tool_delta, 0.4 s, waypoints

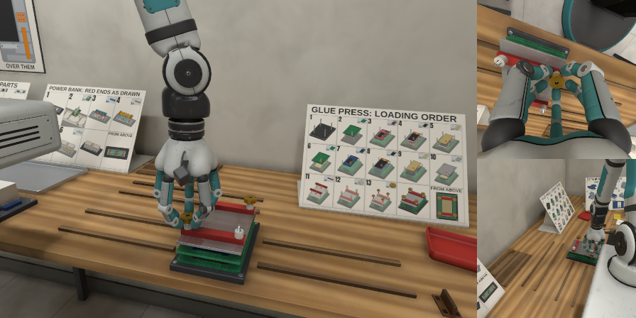R -82 263 444, 0 100 0, -67 0 74, 33, tips 0 -25 146, 23 -7 146, 15 20 146, -15 20 147, -24 -8 147. Base. Camera 361, 1 32 95, 100 -4 0

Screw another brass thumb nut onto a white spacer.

R500500500500500409490t500503500i497501500m497496500r503496499l505502500 B500500500
